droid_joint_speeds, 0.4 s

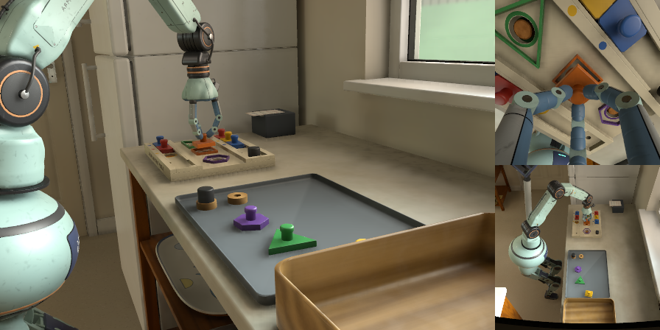R joints -34 27 97 -8 48 115, 406 285 76, -1 -1 -100, 24 -97 0, 16, tips 0 -15 146, 14 8 146, -13 9 147. Torso joints 209. Base. Camera 43 -945 321, 36 90 -26, 92 -38 -5

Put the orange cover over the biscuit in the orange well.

[-0.01, 0.05, 0.00, -0.01, -0.03, 0.03, 0.99, 0.000, 0.000, 0.000, 0.000, 0.002, 0.002, 0.000, 0.000, 0.000, 0.000, 0.000, 0.000, 0.000]
